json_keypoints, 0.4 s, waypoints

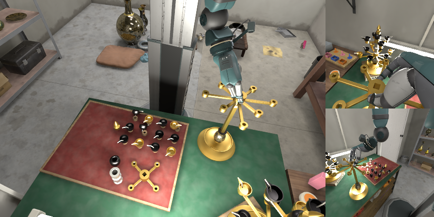R 393 358 303, -7 54 -84, 99 12 0, 18, tips 14 24 124, 14 68 125, 7 45 63. Base. Camera 844 251 700, -61 -19 -77, -33 94 3
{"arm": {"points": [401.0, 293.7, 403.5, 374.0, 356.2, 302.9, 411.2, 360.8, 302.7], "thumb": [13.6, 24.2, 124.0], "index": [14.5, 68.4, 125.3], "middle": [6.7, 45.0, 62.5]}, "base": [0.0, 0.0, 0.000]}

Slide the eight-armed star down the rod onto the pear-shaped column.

{"arm": {"points": [402.4, 294.7, 368.8, 383.0, 356.8, 267.3, 404.9, 359.8, 267.4], "thumb": [18.6, 51.2, 116.0], "index": [19.2, 41.7, 116.2], "middle": [6.7, 45.1, 62.4]}}
